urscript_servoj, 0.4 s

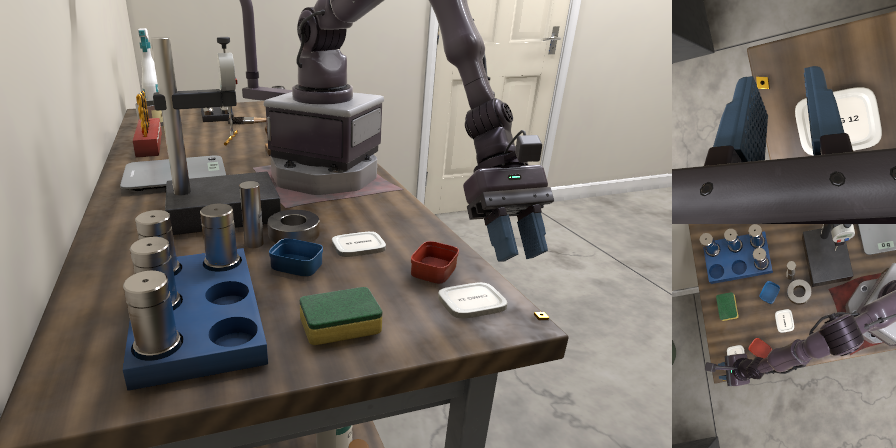R joints -63 58 -5 85 69 -11 128, 331 488 94, 52 45 -73, 66 -75 1, 30. Camera 940 559 400, -79 -44 -43, -49 87 0
servoj([-1.1026, 1.0136, -0.0860, 1.4874, 1.2074, -0.1912, 2.2367])
rq_move(175)

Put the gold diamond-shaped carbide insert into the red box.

servoj([-1.0626, 1.1873, 0.0450, 1.2657, 1.2592, -0.3198, 2.1325])
